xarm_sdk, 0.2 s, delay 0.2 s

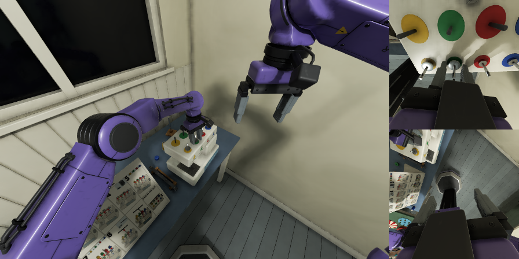R 389 -170 1267, 0 0 -100, 0 -100 0, 94. L 581 -22 977, -10 -8 -99, 63 -78 0, 37. Base. Camera 133 -3 1465, 73 -2 -68, -3 -100 0
right.set_servo_cartesian([389.3, -169.6, 1267.1, -179.9, -0.1, 0.1])
right.set_gripper_position(850)
left.set_servo_cartesian([581.2, -22.1, 976.9, -180.0, 7.0, 38.8])
left.set_gripper_position(330)
base.move(0.0, 0.0, 0.0)

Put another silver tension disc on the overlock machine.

right.set_servo_cartesian([389.3, -169.6, 1267.2, -179.9, -0.1, 0.0])
left.set_servo_cartesian([579.1, -8.4, 1032.2, -179.6, 6.7, 40.8])
